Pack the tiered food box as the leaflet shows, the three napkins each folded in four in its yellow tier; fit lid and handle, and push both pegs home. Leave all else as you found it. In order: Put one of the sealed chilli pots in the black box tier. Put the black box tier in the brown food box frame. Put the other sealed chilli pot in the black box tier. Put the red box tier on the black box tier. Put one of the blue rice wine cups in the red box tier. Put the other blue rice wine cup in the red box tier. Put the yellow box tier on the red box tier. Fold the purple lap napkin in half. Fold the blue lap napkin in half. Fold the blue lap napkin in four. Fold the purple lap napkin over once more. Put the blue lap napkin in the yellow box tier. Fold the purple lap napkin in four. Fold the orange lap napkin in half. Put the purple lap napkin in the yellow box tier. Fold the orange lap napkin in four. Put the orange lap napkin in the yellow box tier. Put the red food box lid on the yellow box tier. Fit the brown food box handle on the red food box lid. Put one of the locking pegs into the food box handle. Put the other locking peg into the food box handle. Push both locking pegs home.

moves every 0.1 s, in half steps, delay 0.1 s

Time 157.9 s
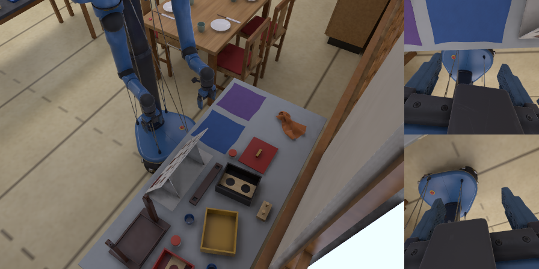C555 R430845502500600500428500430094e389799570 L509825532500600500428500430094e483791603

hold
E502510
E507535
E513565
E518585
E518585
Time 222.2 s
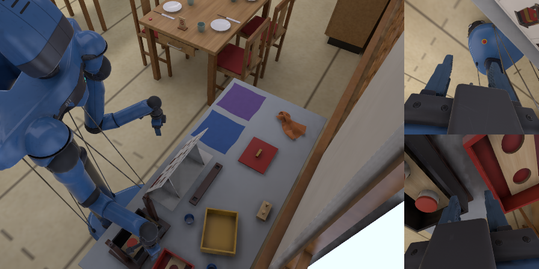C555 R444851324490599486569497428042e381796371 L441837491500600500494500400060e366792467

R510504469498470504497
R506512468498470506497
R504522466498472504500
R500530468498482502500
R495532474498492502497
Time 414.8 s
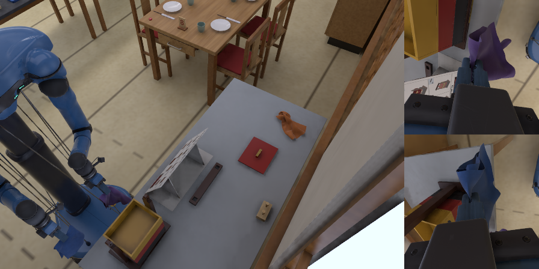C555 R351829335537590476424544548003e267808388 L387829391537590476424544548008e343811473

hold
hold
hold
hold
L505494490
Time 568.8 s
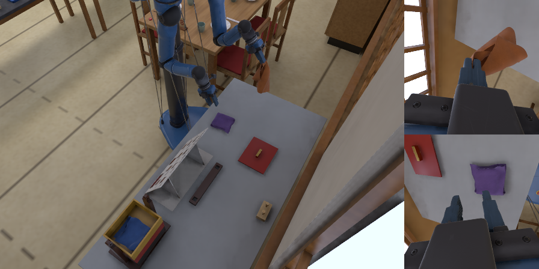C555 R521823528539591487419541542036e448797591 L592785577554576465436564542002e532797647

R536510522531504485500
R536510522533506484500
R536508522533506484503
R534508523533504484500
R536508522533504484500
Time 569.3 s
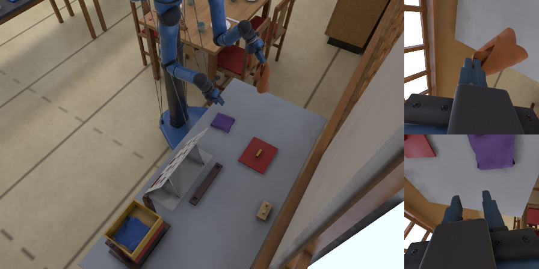C555 R531826534552585511427537558037e453798587 L592785577554576465436564542002e532797647

R536508522531506482500
R536508522531506482500
R535506521533506484500
R535506521533504484500
R535506521533504484503
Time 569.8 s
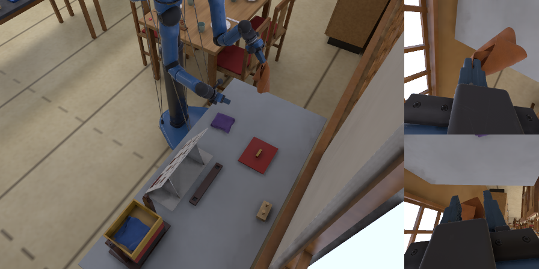C555 R540828539564570530435529570039e455798585 L592785577554576465436564542002e532797647

R536506520531506485500
R536504520531506485500
R535504521531506482504
R533506519531506482500
R532506517531504485500
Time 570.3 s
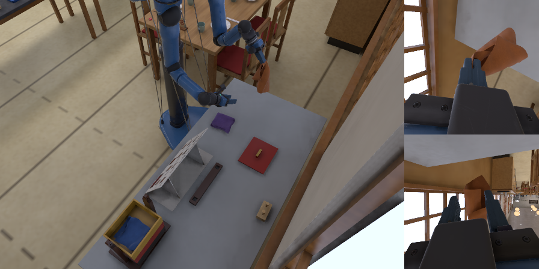C555 R551830545577545546443514581043e458799581 L592785577554576465436564542002e532797647

R531504516529504486500
R527502513525504487500
R521502510520504490500
R515502509516504492500
R508500505
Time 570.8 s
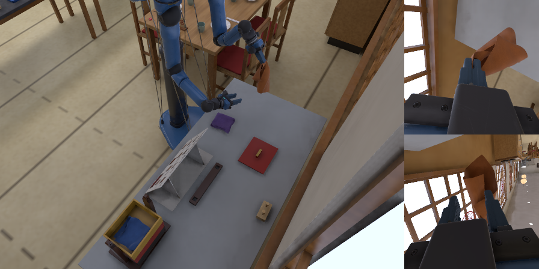C555 R559831549583523551447501585043e460799578 L592786577554576465436564542002e532797647

hold
hold
hold
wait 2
R506492501502496499500
R511482502502494496500
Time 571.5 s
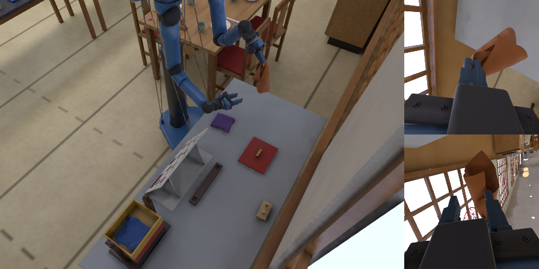C555 R560831549583521551448500585043e461799577 L592785577554576465436564542002e532797647

R517474504504490495500
R519468504506486494500
R523464502507486493500
R525460503507484493500
R525458503506484491500
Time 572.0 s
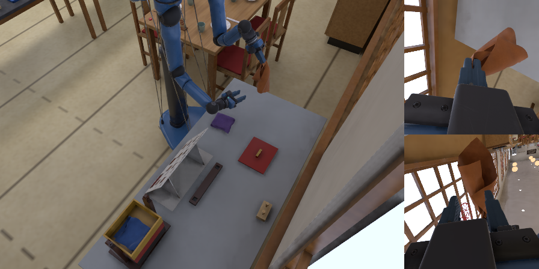C555 R564824550579515560440499580043e465799572 L592785577554576465436564542002e532797647

R525458503506484491500
R525458503507484493500
R525458503507484493500
R523462502506484494500
R520466502506486494500
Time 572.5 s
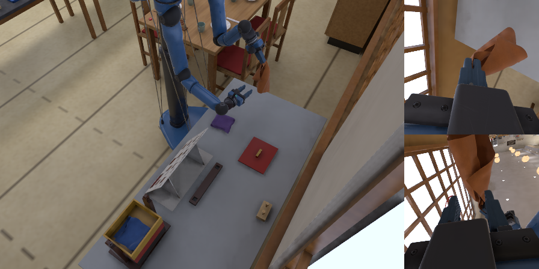C555 R572811550568504573427499568043e476797562 L592785577554576465436564542002e532797647

R515472502504490495500
R512480500502492496500
R506490501
hold
R498498501
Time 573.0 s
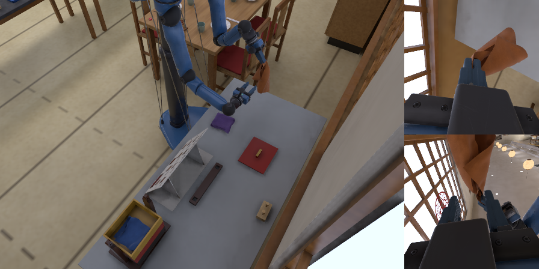C555 R576806551562500578422500562043e481796558 L592786577554576465436564542002e532797647

hold
R500500500
R500504500 L500502500500506500500
R498506501 L500504500500512500500
R497508502 L500506500500516500500
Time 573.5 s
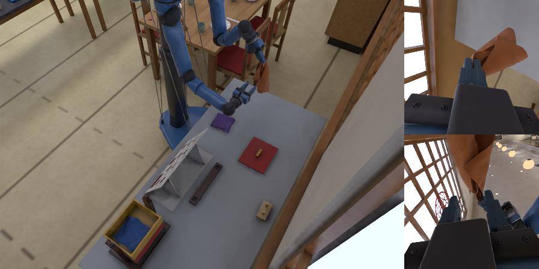C555 R575806551562500578422500562043e481796559 L592786577553577463437564544002e532797648

R495510503500502500500 L500508500499520498500
R494512506 L499510498499522498500
R494512506 L499510498500524500500
R493514504500502500500 L497510499500526500500
R493514504 L500510500500526500500
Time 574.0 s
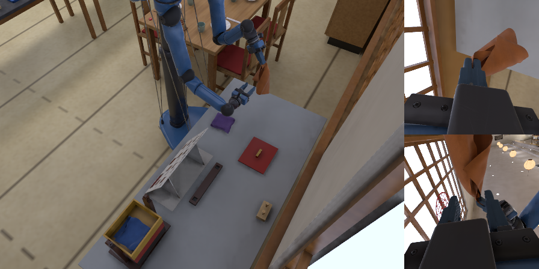C555 R574809552563500578422500563043e479796560 L592788576545576454447565554002e532797651

R494514506 L500510500500526500500
R494514506500502500500 L497512499500528500500
R493514504 L497512499500528500500
R493512504500502500497 L499510498500526500500
R496514505500502500497 L499510498500526500500
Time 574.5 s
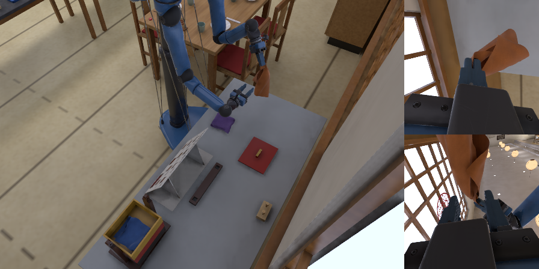C555 R572814553564500576424500564043e477797562 L592792576531576443464565567002e532798654

R496514505 L499512498500526500500
R493514504 L499512498500526500500
R493514504500502500500 L500510500500526500500
R494514506 L500510500498526501500
R494514506500502500500 L499512498500526500500
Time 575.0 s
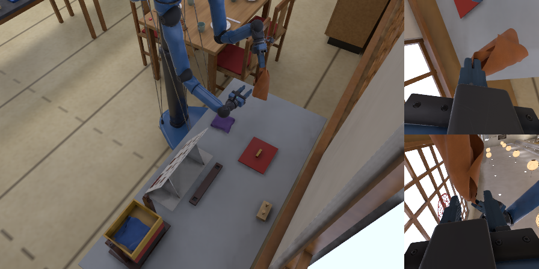C555 R571817554565500576424500565040e476797563 L592795576517576438480565574002e534798655

R493514504 L497512499500526500500
R495514503 L497510499500526500500
R495514503500502500500 L499510498500526500500
R494512506 L499510498500526500500
R494514506 L500512500500526500500
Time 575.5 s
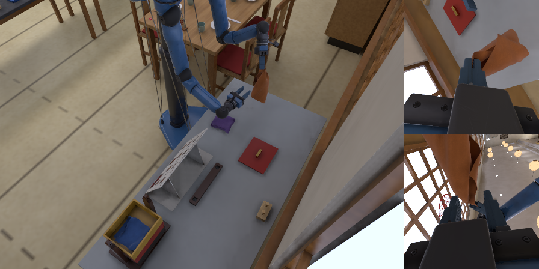C555 R569822556567499574426500567040e474798564 L591798575499576435501565576002e538797653

R494514506500502500497 L497512499500528500500
R493514504 L499510498500526500500
R493514504 L499510498500526500500
R495512503500502500500 L499510498500526500500
R495512503 L500510500500526500500
